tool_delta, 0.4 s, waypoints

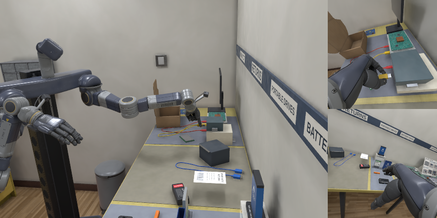R -384 395 926, 43 89 13, 80 -31 -51, 96, tips 15 -12 123, 21 106 124, 4 106 125, -13 107 122, -28 104 102. L 179 543 1421, 38 93 0, 10 -4 -99, 3, tips 10 -32 125, 17 -57 127, 7 -44 68, -10 -42 60, -21 -40 54. Base. Camera 656, -2 30 95, 100 6 0

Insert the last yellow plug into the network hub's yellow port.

R500500500 L507502502497499502497t503490498i501510497m500500500l500500500 B500500500
